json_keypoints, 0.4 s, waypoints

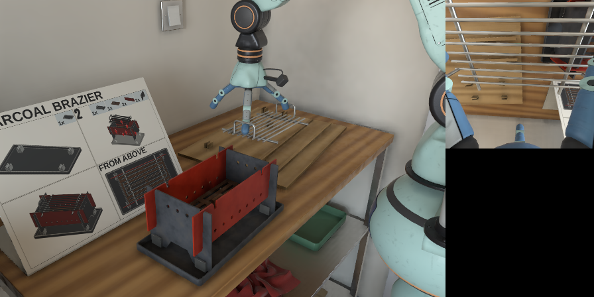R 438 73 169, 0 -2 -100, 44 90 -1, 142, tips 0 -110 127, 97 59 126, -95 55 129. Base. Camera -95 831 525, 57 -70 -43, -77 -63 1
{"arm": {"points": [438.1, 74.5, 289.4, 402.4, -0.1, 170.6, 474.0, 145.4, 168.3], "thumb": [0.0, -109.9, 126.5], "index": [97.4, 58.6, 126.1], "middle": [-94.6, 54.9, 129.2]}, "base": [0.0, 0.0, 0.000]}

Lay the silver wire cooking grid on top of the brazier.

{"arm": {"points": [426.9, 170.0, 306.0, 389.6, 96.8, 186.8, 462.8, 241.1, 185.1], "thumb": [0.0, -117.3, 117.8], "index": [99.9, 58.1, 120.4], "middle": [-95.4, 55.5, 128.2]}}
